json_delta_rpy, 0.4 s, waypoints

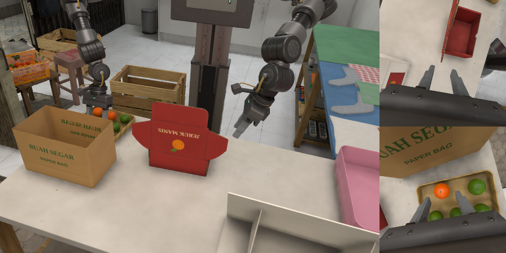R 549 -366 842, 34 1 -94, -16 -98 -6, 60. L 662 190 1000, -2 -37 -93, -100 0 2, 40. Base. Camera 1446 166 1533, -81 -14 -57, -21 98 6

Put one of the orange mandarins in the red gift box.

{"right": {"position": {"x": 16.6, "y": 0.2, "z": -46.7}, "rotation": {"roll": -0.5, "pitch": -0.4, "yaw": 0.0}}, "left": {"position": {"x": 0.9, "y": -0.4, "z": -0.6}}}
